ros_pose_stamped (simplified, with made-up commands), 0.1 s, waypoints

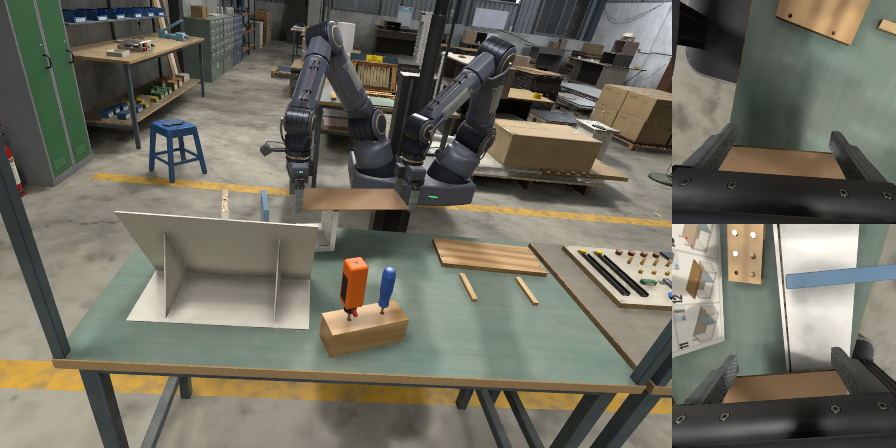R 427 -429 184, 0 1 -100, -98 -20 -1, 104. L 362 -96 182, -1 0 -100, 98 20 0, 104. Base. Camera 1430 -397 682, -87 8 -49, 3 99 11
right_pose: {position: {x: 0.4273, y: -0.4288, z: 0.1843}, orientation: {x: -0.773, y: 0.634, z: 0.002, w: 0.006}}
right_gripper: {position: 0.1040}
left_pose: {position: {x: 0.3615, y: -0.0965, z: 0.1824}, orientation: {x: -0.634, y: -0.774, z: 0.001, w: 0.002}}
left_gripper: {position: 0.1038}
base: {forward: 0.0000, left: 0.0000, turn_left: 0.000}

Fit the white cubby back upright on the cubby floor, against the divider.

right_pose: {position: {x: 0.4269, y: -0.4215, z: 0.1836}, orientation: {x: -0.770, y: 0.638, z: 0.008, w: 0.009}}
right_gripper: {position: 0.1038}
left_pose: {position: {x: 0.3635, y: -0.1023, z: 0.1849}, orientation: {x: -0.634, y: -0.773, z: 0.006, w: -0.011}}
left_gripper: {position: 0.1037}
base: {forward: -0.0026, left: -0.0129, turn_left: -0.002}
